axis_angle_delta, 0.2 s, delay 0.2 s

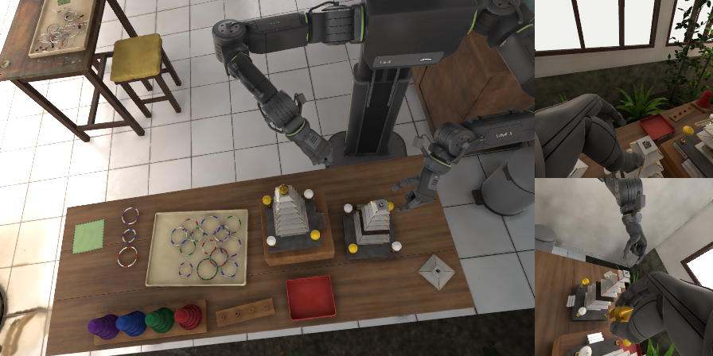R 442 -271 1199, 0 0 -100, 52 85 1, 18, tips 12 24 104, 20 54 105, 6 55 105, -9 36 47, -18 35 43. L 550 -66 1151, 3 -64 -77, -100 -5 0, 29, tips 12 -11 105, 12 -67 106, 6 -37 62, -8 -34 55, -18 -33 50. Base. Camera 896 -281 2073, -41 -14 -90, -3 99 -14

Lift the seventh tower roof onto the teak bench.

right position: -3.6 -5.5 -1.4; rotation: 0.00 0.03 -1.00 19.8; gripper: 0.3; thumb: 0.1 1.1 -0.3; index: -0.1 -0.5 -0.2; middle: 0.0 -0.6 -0.2; ring: 0.0 0.0 0.0; little: 0.1 -0.1 0.0
left position: 0.0 0.0 0.0; rotation: -0.75 0.56 0.34 0.1; gripper: 2.9; thumb: 0.0 0.0 0.0; index: 0.0 0.0 0.0; middle: 0.0 0.0 -0.1; ring: 0.0 0.0 0.0; little: 0.0 0.0 -0.1
base: 0.0 0.0 0.0
